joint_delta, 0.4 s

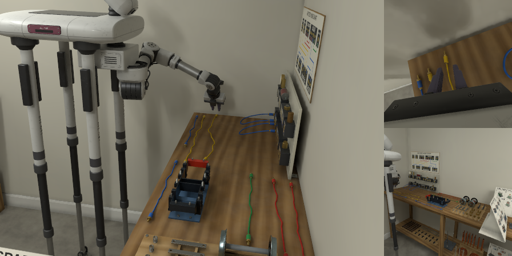R joints -99 107 107 113 117 74 -104, 573 456 71, 8 57 -81, 99 -13 0, 25. Torso joints 684. Base. Camera 740 -1475 717, -14 92 -37, 98 17 4

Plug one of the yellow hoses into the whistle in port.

R509458539430531458536500 B500500500
